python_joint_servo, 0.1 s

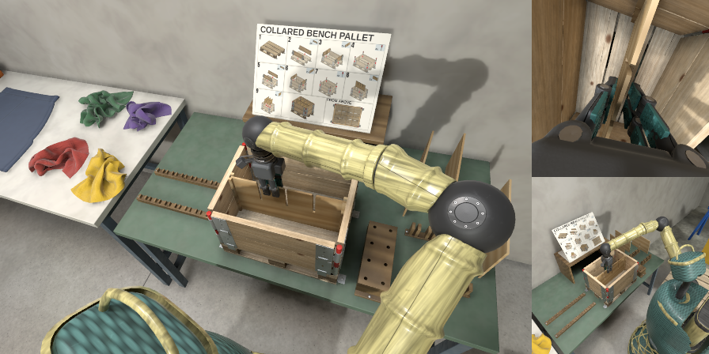R joints 127 17 70 104 -58 -79 -19, 625 92 257, 0 -6 -100, 100 9 0, 22. Torso joints 461. Base. Camera 136 -205 1062, 51 33 -79, 41 -90 -11
arm.servo_j([2.215, 0.305, 1.225, 1.816, -1.008, -1.384, -0.329])
arm.gripper.move(0.022)
torso.move(0.461)
base.move(0.000, 0.000, 0.000)

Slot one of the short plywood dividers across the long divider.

arm.servo_j([2.223, 0.304, 1.229, 1.812, -0.999, -1.391, -0.332])
